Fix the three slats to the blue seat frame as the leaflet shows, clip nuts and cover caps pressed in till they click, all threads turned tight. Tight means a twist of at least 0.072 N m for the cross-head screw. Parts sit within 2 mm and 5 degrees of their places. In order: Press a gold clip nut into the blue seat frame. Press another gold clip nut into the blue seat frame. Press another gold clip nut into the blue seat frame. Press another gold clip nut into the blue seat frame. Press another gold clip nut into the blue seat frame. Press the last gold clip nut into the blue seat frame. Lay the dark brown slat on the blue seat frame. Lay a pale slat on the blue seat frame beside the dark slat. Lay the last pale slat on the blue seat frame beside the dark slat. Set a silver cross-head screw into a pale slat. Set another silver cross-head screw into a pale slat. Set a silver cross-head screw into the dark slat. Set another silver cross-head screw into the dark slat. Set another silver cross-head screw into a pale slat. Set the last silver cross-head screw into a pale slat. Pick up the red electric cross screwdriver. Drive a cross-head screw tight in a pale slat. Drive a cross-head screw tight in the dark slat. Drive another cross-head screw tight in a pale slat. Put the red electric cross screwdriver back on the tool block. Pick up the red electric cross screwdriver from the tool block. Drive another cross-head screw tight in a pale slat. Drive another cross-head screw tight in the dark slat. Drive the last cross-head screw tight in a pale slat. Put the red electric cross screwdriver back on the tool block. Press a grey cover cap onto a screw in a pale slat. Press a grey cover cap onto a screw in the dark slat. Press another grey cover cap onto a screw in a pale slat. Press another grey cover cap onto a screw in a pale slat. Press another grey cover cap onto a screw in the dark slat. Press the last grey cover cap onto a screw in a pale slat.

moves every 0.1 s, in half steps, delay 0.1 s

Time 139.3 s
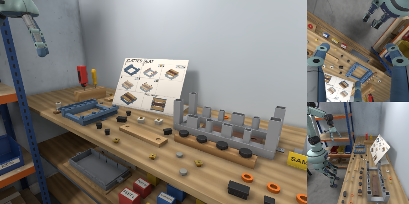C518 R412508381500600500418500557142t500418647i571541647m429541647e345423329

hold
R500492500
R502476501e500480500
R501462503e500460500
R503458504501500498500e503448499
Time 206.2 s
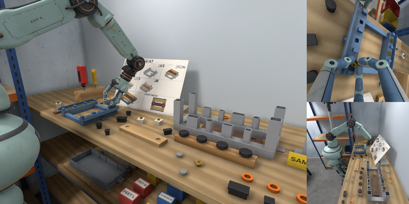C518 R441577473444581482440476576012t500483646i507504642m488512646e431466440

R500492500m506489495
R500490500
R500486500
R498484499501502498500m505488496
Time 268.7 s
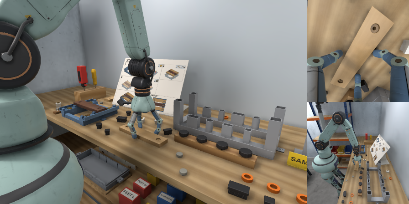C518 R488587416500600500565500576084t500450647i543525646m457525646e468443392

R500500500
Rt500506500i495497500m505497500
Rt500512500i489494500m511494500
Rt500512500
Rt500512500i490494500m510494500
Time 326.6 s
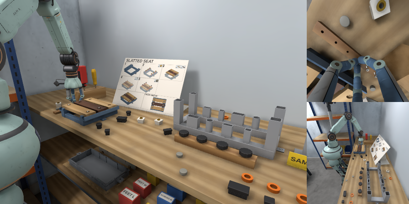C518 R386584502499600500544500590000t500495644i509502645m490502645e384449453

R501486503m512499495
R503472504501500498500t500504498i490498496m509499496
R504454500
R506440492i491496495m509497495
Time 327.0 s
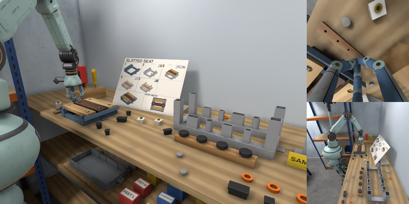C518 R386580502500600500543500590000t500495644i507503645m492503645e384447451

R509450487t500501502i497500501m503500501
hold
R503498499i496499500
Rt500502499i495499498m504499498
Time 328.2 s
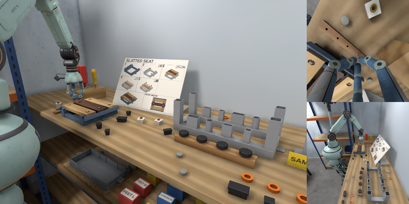C518 R387577504500600500544500590008t500488647i510506646m490506646e384446450

hold
Ri501500500
hold
R500510500
R498526499
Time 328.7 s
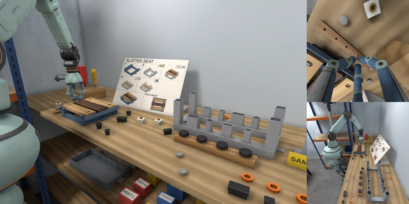C518 R387578504500600500544500590011t500486647i512507646m488507646e384447451

R498530499
R500524500
R501514498
R498506495
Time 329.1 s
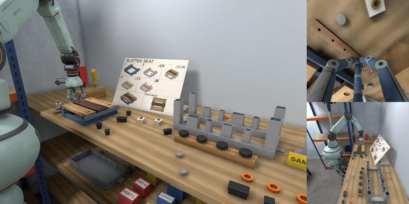C518 R387583504500600500544500590012t500486647i512507646m488507646e384450453

hold
R497500496
R496500494
R496500494
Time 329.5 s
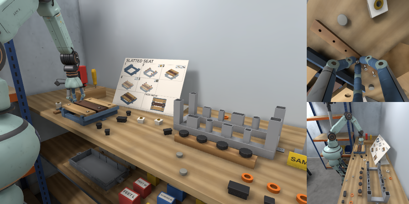C518 R386584503500600500544500590012t500486647i512507646m488507646e384450453

R498502495
R498502495
R499500497
hold
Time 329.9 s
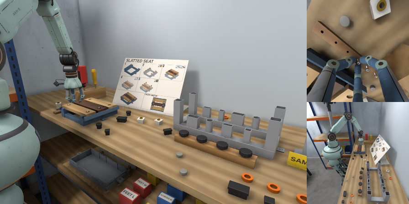C518 R386584502500600500544500590012t500486647i512507646m488507646e384450453

hold
R501500503
hold
hold
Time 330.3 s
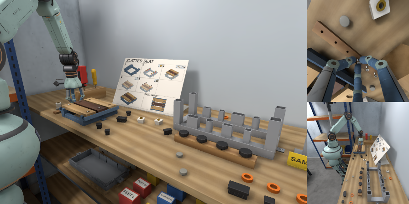C518 R386584502500600500544500590012t500486647i512507646m488507646e384450453

R500502500
Rt500505500i496498500m504498500
hold
Rt500505500i496498500m504498500
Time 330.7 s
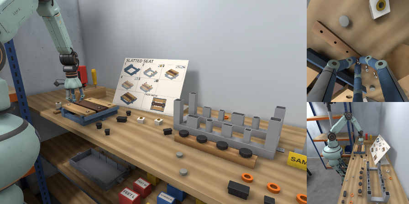C518 R386584503500600500544500590008t500488647i511506647m489506647e384450453

Rt500501499i498499499m502499499
Rt500504497i494497496m506496496
Rt500507496i490494494m510494494
Rt500509495i489493493m511494493
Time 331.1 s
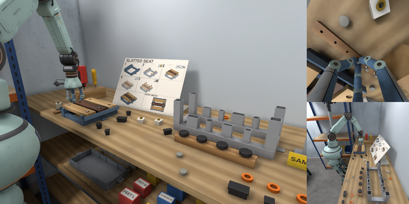C518 R386584502500600500544500590005t500490646i509505646m491505646e384450453

hold
Rt500508496i490494494
hold
R500496500i489495494
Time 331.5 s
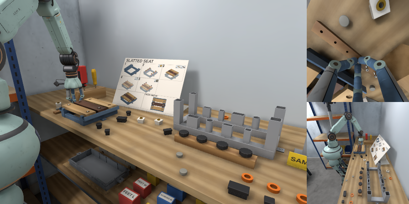C518 R386584502500600500544500590004t500491646i509505646m491505646e384450453

R500484500
R500472500
R504454497
R506438492
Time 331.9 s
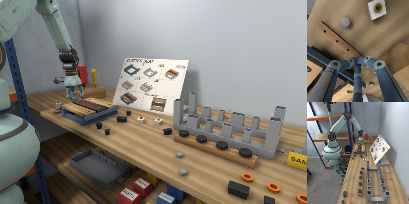C518 R386580502500600500543500590004t500491646i509505646m491505646e383448451

R516440481
R528454467
R542474447
R552490437
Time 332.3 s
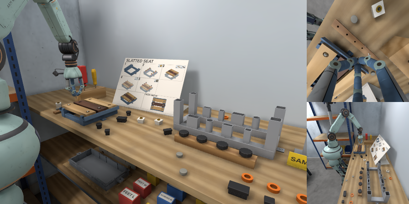C518 R390568497500600501544499590004t500490646i509505646m491505646e385439443

R546500445
R531504462
R514504480
hold
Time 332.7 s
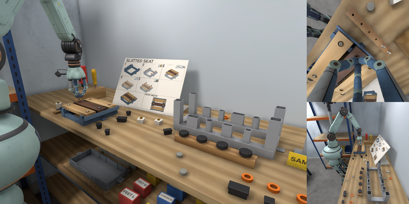C518 R399568486500600500544500590004t500490646i509505646m491505646e389435437

hold
hold
R499502502
R497506501
R496508503
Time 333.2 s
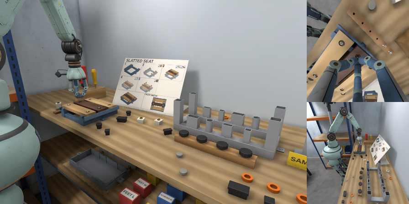C518 R399569486500600500544500590004t500490646i509505646m491505646e389435437

R496508503
R497508501
R502508501
R504508500
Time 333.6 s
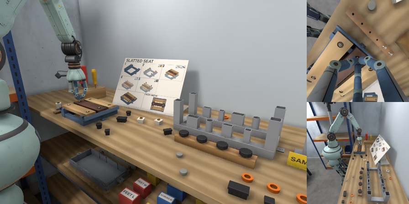C518 R398570487500600500543500590004t500490646i509505646m491505646e389436438

R506508501i489494493m510496495
R504508500
R502510501
R500510500
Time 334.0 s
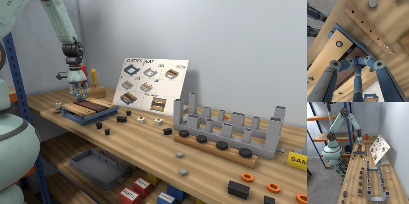C518 R399572487500600500544500590004t500491646i509505646m491505646e390437439

R498510499
Rt500504498i494497497m505497497
R500504500t500501500i499500500m500499500
Rt500498500i502501500m498501500
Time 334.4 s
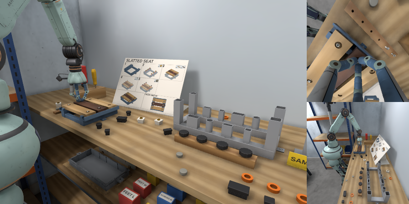C518 R399574487500600500544500590005t500490646i510505646m491506646e390438440

R500500500t500497500i503502500m497502500
hold
hold
Rt500498500m499500500
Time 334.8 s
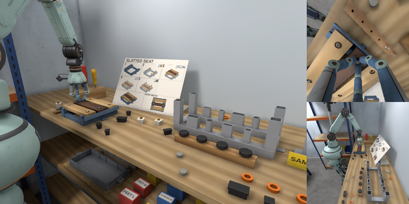C518 R399574487500600500544500590011t500487646i512506646m488507646e390438440

hold
hold
hold
Rt500498500i501501500m498501500
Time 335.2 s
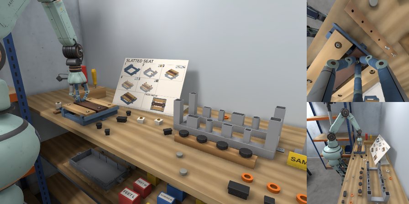C518 R399574487500600500544500590013t500486646i512507646m488507646e390438440

hold
Ri501501500
hold
R500498500
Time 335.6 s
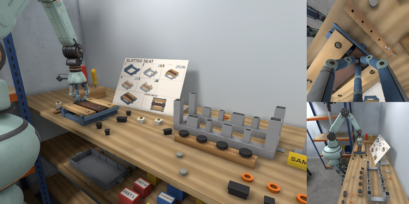C518 R399574487500600500544500590016t500484646i513507646m486508646e390438440

R500496500
R500494500
hold
hold
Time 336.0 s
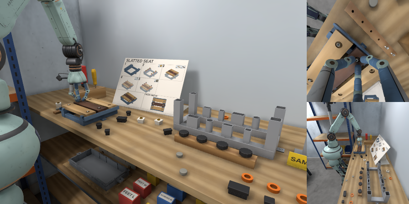C518 R399573487500600500544500590016t500484646i513508646m486508646e390437440

hold
R500496500
R500492500
R497492496
R496494496
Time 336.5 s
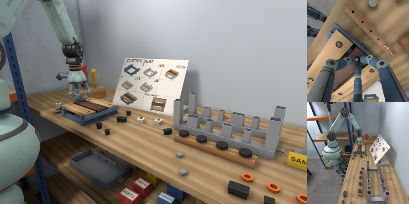C518 R399572487500600500544500590016t500484646i513508646m486508646e390437439

R496496496
hold
R500500500
Rt500501500
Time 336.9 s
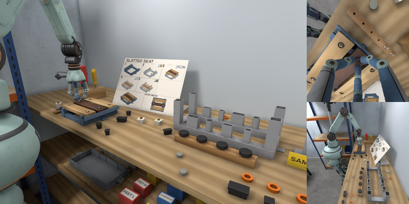C518 R398571486500600500544500590016t500484646i513508646m486508646e390436438

Rt500503499i496498498m504497498
Rt500502500i498499500m502498500
Rt500502500i497498499m503498499
Ri500500501m500500501
Rt500502499i497499499m503499499
Rt500499501i501501501m499501501
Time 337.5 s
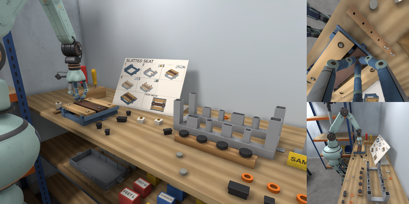C518 R398571486500600500544500590009t500487646i510506646m489506646e390436438

Rt500502499i497498498m503498498
R500502500t500505498i494496497m506496497
R500506500t500500501i501501501m499500501
R500510500m497502502
R500510500
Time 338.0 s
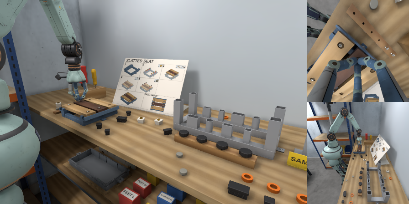C518 R398572486500600500544500590005t500489646i508505645m491505645e390436439

R500508500
R500506500
R500506500i501500500
R503504504
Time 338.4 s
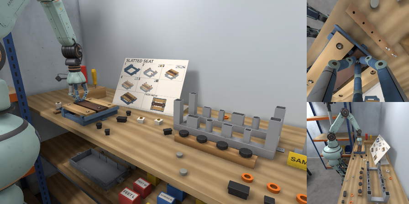C518 R398574486500600500544500590010t500487647i511507647m488507646e390438440

R505502507t500499500
R505502507
R504502504t500500499
R504502504
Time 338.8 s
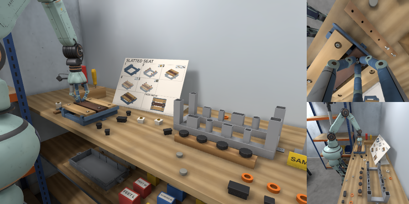C518 R399574487500600500544500590011t500486647i512507646m488507646e390438441

R504502504
hold
hold
R498502499
R496500496t500497501i503503501m497502501
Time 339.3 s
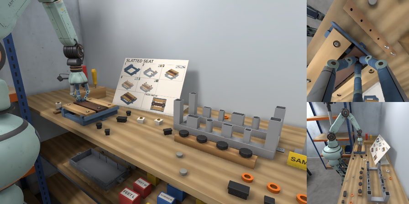C518 R400574487500600500544500590011t500486646i512506646m489506646e391438441

R496500496t500496501i504503501m496502501
R497498496t500497500
R498496499m497502500
R500494500i501500500m499501500
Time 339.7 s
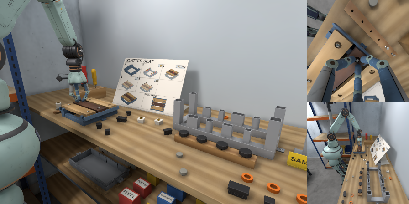C518 R399574487500600500544500590018t500483647i515509647m485508647e390438440

Ri500499499m501500499
Rm501499500
Ri499500500
hold
R499498502m501499499
R495494513500494500500t500504499i495497498m505497498
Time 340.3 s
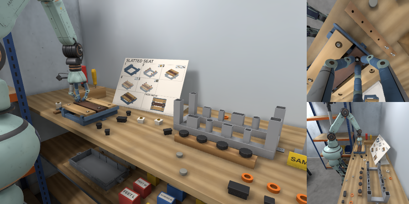C518 R399573487500600500544500590018t500483646i514509647m485508647e390437440

R489490530500484500500t500500501i499499500m501500500
R480494557500470500500t500502499i496497498m504498498
R474498579500460500500t500499501i502501501m498501501
R473506580500460500500
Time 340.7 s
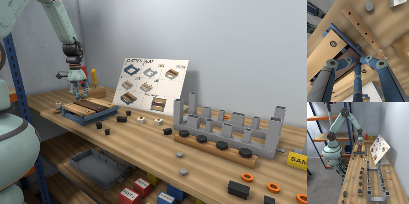C518 R396572496500600500529500596012t500485646i511507646m489507645e388441444

R477516571500466500500
R485526548502476501500
R492530525502486501500
R497520510
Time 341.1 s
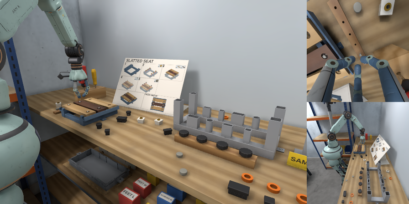C518 R392575508500600500508500600015t500484647i514508647m487508646e386447450

hold
hold
hold
R500516500
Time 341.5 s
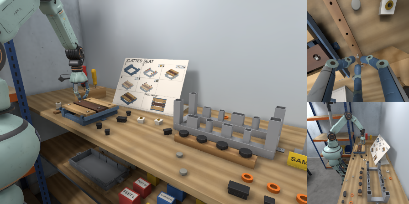C518 R392577509500600500505500600016t500484647i514508647m486508647e386449452

R498530499
R497534501
R500526500t500506500i495497500m504498500
R500514500
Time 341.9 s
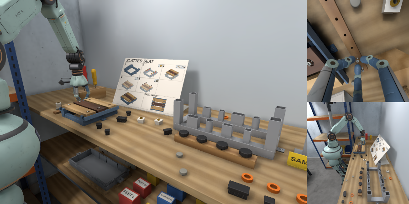C518 R391583510500600500505500600016t500484647i514508647m486508647e386452454

Rt500506500m504498500
Rt500506500i495497500m505497500
Rt500502499i497498499m503499499
Rt500505497i493496496m507496496
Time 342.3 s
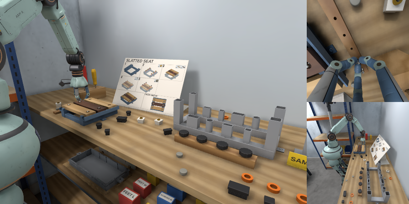C518 R391584509500600500505500600006t500491648i510506648m490506648e386453455

Rt500508495i488493492m511494493
Rt500509495m511493493
Rm511494493
hold
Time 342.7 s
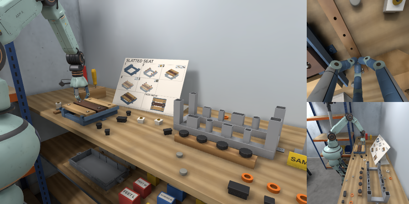C518 R391584509500600500505500600004t500491647i508504647m490505647e386453455

Ri489495493
R500498500
R500494500
R500482500
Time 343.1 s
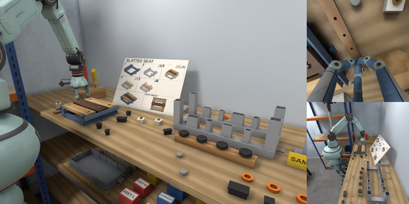C518 R391584509500600500505500600004t500491646i508505646m490505646e386453455

R503468499
R507446495
R515428488
R532428476
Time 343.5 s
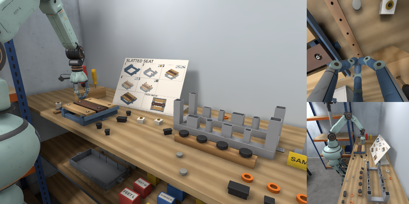C518 R393573508500600500505499600004t500491646i508505646m490505646e386446449

R552440464
R574460448
R591478436i490496495
R601490428
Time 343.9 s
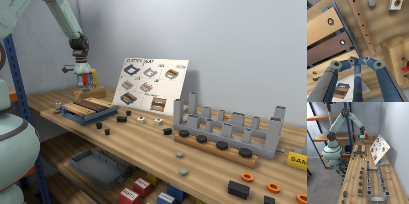C518 R405564500500600501505499600004t500491646i508505646m490505646e390439441

R605498425
R604500427
R601502430
R589508435t500507496i489494494
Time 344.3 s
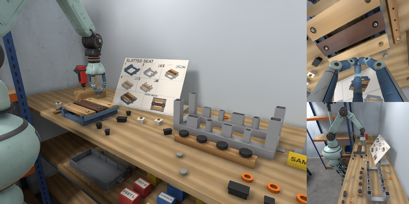C518 R427563483500600501505499600004t500491646i508506646m490505646e400435433

R575516446
R551526465
R530530481
R513520493
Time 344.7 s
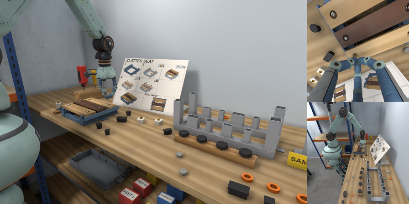C518 R442568473500600500505500600004t500491646i508505646m490505646e410437429

hold
hold
hold
R498500499
R497502496
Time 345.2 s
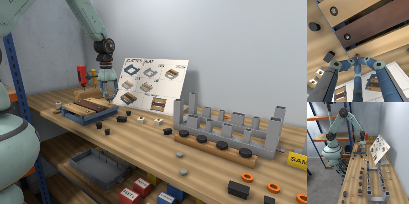C518 R442569473500600500505500600004t500491646i508505646m490505646e410437430

R494504495
R494506495
R496508496
R499508497
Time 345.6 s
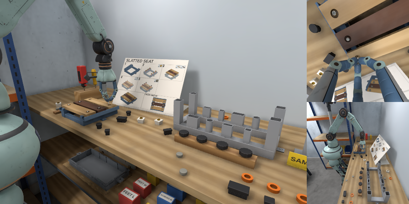C518 R441569472500600500505500600004t500491646i508505646m490505646e410437430

R503508499m512495493
R504508502
R504508502
R504508502
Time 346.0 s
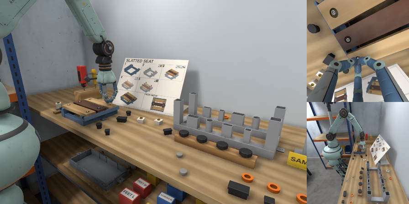C518 R441571471500600500505500600004t500491646i509505647m491506646e411438430

R502510501
R497510501499500497500
R497508501t500505497i491496495m508495495
Rt500502499i497499498m503498498
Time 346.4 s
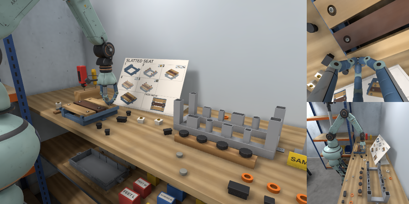C518 R441573472501600500506500600004t500491646i509505647m491506646e411439432

R501502498t500499500i501501500m499501500
Rt500497500i503502500m498502500
R500500500t500496500i503502500m497502500
hold
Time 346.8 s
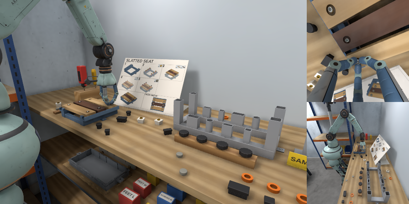C518 R441574472501600500505500600009t500489646i511506647m489507646e411439432

Rt500498500i502501500m499500500
Rt500498500
Rt500498500i502501500m499500500
hold
R500498500
R500496500
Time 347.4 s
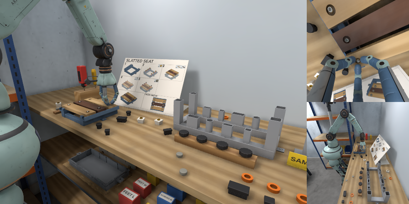C518 R441574472501600500505500600015t500485646i514508647m487508646e411439432

R500494500
hold
hold
R500500500
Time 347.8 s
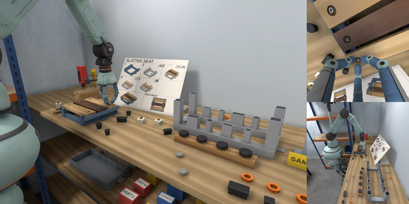C518 R441573472501600500505500600016t500485646i514508647m486508646e411439431

hold
R499496502
R493482505500498500500
R484470514500492500500
R465470534500484500500
R445478555500476500500
